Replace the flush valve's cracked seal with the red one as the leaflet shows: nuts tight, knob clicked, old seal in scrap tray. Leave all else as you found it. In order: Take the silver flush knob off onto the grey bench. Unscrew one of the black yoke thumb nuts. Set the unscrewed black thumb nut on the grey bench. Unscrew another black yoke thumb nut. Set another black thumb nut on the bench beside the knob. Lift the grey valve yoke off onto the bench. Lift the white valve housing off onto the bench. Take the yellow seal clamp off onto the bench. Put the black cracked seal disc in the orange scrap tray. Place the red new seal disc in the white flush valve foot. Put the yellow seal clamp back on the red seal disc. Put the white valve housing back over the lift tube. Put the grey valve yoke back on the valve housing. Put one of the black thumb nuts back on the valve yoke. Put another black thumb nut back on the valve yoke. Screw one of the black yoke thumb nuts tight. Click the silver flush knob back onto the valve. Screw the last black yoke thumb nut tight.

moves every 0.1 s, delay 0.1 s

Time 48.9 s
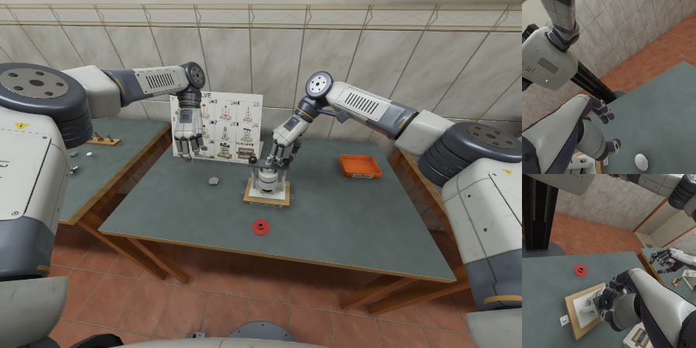C544 R519592359500600501417501444020t515530624i524566625m506564624r490543556l478542551e588550310 L443589365500600499501501600036t515479624i523428625m506428625r490460566l479461560e416531317 E503545

R498500497498450499500e445495513
R498500497498460498500
R498500497499464498500e462482503
R499500497499485499500t500507498i500498499m500498499e482476500
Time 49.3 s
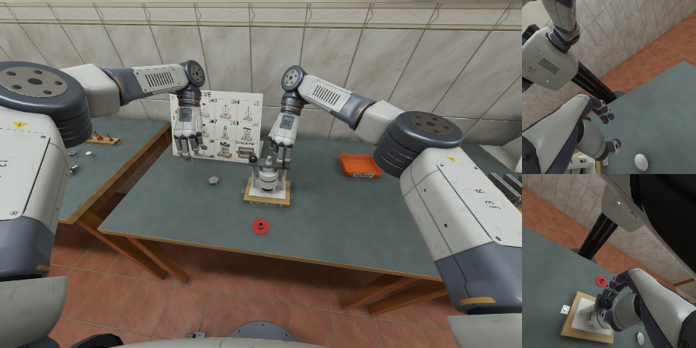C544 R519592358499600501469500405020t516530624i524566625m506564624r490543556l478542551e568548316 L443588365500600499501501600036t515479624i523428625m506428625r490460566l479461560e417531317 E503545

R499500498499520499500t500501500i500501500m500501500
R500501498499547499500t500498500i500502500m500503500e544492491
R501500498499558500500t500497500i500504500m500505500
R501499498499560500500t501497500i500504500e562491480
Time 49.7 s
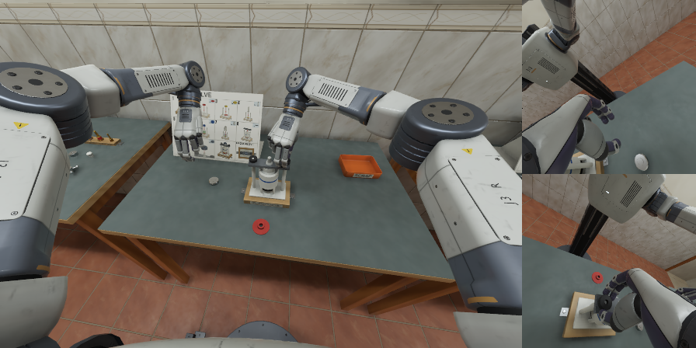C544 R519592359501600501441501419025t515527624i524568625m506566624r490543556l478542551e571542314 L443589365500600499501501600036t515479624i523428625m506428625r490460566l479461560e417531317 E503545

R500498498499559501500i500502500e557485476
R499499498499559501500t500498500m500502500r500499502l500499501
R499499498500560500500t500498500m500502501r500498506l500500503
R499499498500556501500t500498500i500501500r500499505l500499504e526465473
